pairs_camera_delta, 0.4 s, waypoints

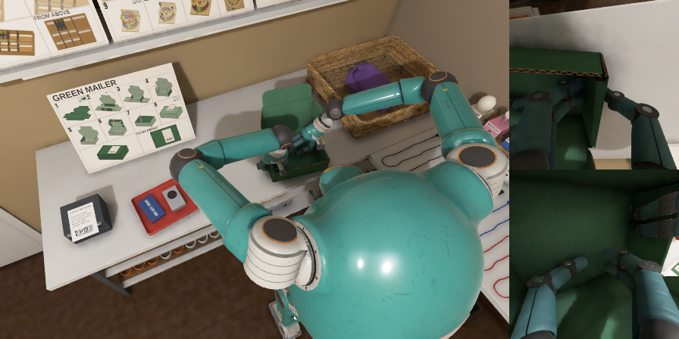R 156 -67 1149, -52 59 62, -81 -10 -58, 23, tips 0 -19 143, 12 21 146, -12 22 146. L 61 -7 1099, -8 38 92, -96 23 -18, 20, tips 0 16 142, 12 -22 146, -12 -21 145. Base. Camera 936, 2 -56 -83

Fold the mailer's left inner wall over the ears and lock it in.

R: position x=+4 y=+10 z=+13 rotation rx=-0.3 ry=+0.5 rz=-0.4 grip=+36 thumb thumb_x=+0 thumb_y=-36 thumb_z=+5 index index_x=+0 index_y=+1 index_z=+0 middle middle_x=+0 middle_y=+0 middle_z=+0 | L: position x=-4 y=-2 z=-3 rotation rx=-0.5 ry=-0.2 rz=+0.0 grip=-17 thumb thumb_x=+0 thumb_y=-10 thumb_z=-3 index index_x=+0 index_y=+17 index_z=-5 middle middle_x=+0 middle_y=+14 middle_z=-4
